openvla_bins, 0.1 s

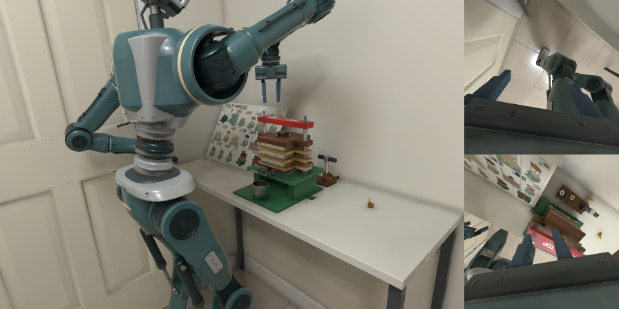R 146 -206 1109, 6 95 30, 99 -2 -14, 38. L -264 172 1254, 11 97 20, 82 3 -57, 110. Base. Camera 1239, -7 -95 -30

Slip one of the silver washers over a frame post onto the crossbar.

130 127 133 130 154 134 87 128 128 128 128 128 128 255 128 128 128
